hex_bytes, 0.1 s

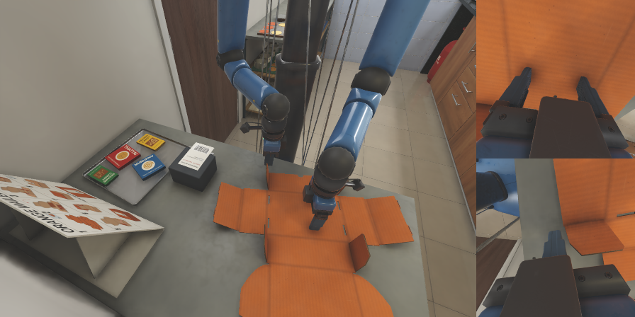R 97 566 515, -1 100 0, -11 0 -99, 0. L 215 595 330, 0 100 0, 11 0 99, 80. Base. Camera 610, -1 73 68, 100 2 0

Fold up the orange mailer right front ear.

7FF834802800800800FFE800800800800800800252800800800
